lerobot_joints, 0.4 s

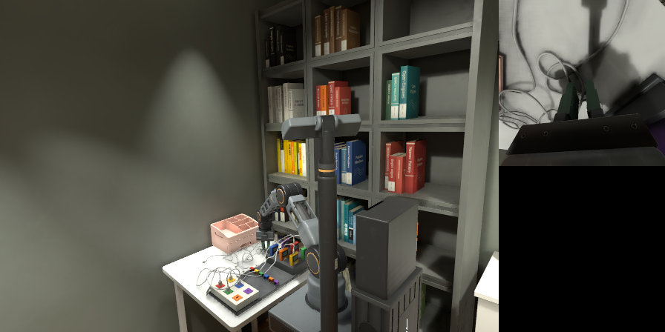R joints 20 47 83 0 51 32, 563 -181 30, 0 0 -100, -79 -61 0, 16. Torso joints 400. Base. Camera -495 832 762, 74 -65 -18, -67 -74 -6
{"j1.pos": 19.8, "j2.pos": 46.5, "j3.pos": 82.7, "j4.pos": 0.2, "j5.pos": 51.1, "j6.pos": 32.4, "grip.pos": 17, "t1.pos": 399.9, "forward.pos": 0.0, "left.pos": 0.0, "turn_left.pos": 0.0}

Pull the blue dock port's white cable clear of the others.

{"j1.pos": 19.9, "j2.pos": 47.8, "j3.pos": 82.7, "j4.pos": 0.2, "j5.pos": 49.8, "j6.pos": 32.3, "grip.pos": 17, "t1.pos": 399.9, "forward.pos": 0.0, "left.pos": 0.0, "turn_left.pos": 0.0}
